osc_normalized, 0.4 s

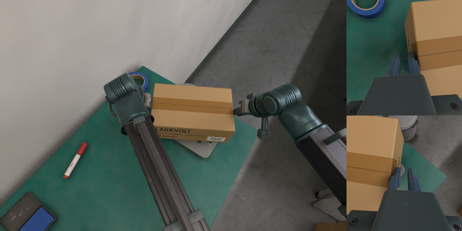R 775 -3 909, 38 5 -92, -19 -97 -13, 13. L 852 303 909, 33 -23 -92, -30 -95 13, 13. Camera 460 313 1545, 47 -13 -87, -19 -98 4

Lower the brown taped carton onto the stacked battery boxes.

[0.001, -0.017, -0.058, -0.026, 0.010, -0.011, 0.60, -0.003, 0.004, -0.046, 0.000, 0.000, 0.000, 0.61]
